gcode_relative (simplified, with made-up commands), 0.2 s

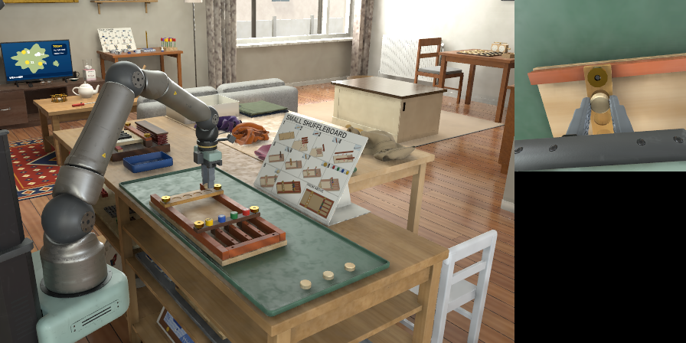R 610 106 90, -1 0 -100, -30 -95 0, 26. Base. Camera -511 -1002 693, 73 59 -34, 63 -78 0

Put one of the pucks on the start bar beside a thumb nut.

G91 G1 X-1.4 Y0.0 Z-8.4 A0.0 B-0.3 C0.2 S0.4
